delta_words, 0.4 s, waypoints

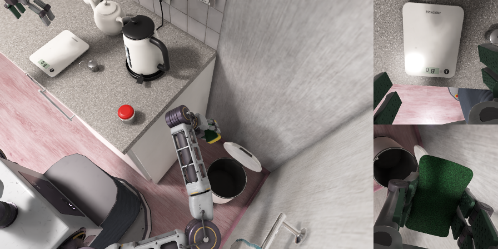R 108 954 388, 57 81 10, 77 -58 25, 53. L -555 643 712, 0 100 0, 95 0 -30, 112. Camera 1765, 1 92 40, 100 -1 0

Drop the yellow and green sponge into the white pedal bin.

R right 30 down 80 near 10 tipaway 1 cw 7 close 2 L near 1
